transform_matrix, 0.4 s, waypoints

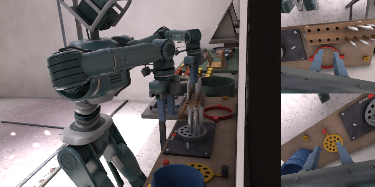R 374 -232 200, 1 0 -100, 30 95 0, 44. L 384 286 174, 0 1 -100, 31 95 1, 26. Base. Camera 585 -1039 540, -33 90 -30, 94 32 -8
right matrix: -0.955 0.297 0.009 0.374 0.297 0.955 0.001 -0.232 -0.008 0.004 -1.000 0.200; gripper: 0.044
left matrix: -0.950 0.313 0.001 0.384 0.313 0.950 0.012 0.286 0.003 0.012 -1.000 0.174; gripper: 0.026
base: 0.000 0.000 0.000

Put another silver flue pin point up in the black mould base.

right matrix: -0.955 0.297 0.009 0.373 0.297 0.955 0.001 -0.232 -0.008 0.003 -1.000 0.200
left matrix: -0.978 0.211 -0.001 0.380 0.211 0.977 0.016 0.368 0.004 0.015 -1.000 0.155
